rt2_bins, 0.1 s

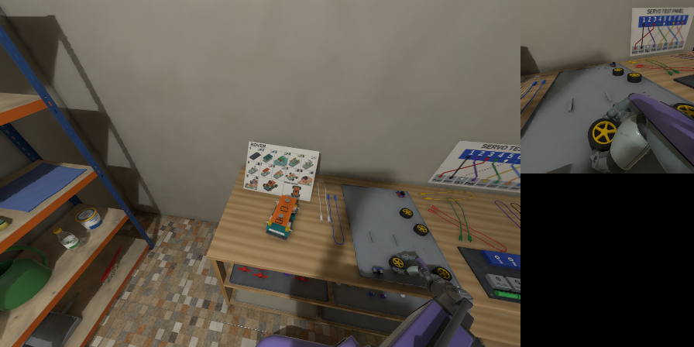R 522 -354 823, 38 55 -74, 83 -56 1, 51, tips 15 14 122, 24 80 123, 6 81 123, -8 29 71, -16 30 62. Base. Camera 39 184 1680, 75 13 -65, 17 -99 0

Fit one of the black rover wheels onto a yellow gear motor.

0 128 128 128 128 128 128 155 128 128 128 128 128 128 128 128 128 128 128 127 128 128 128 128 128 128
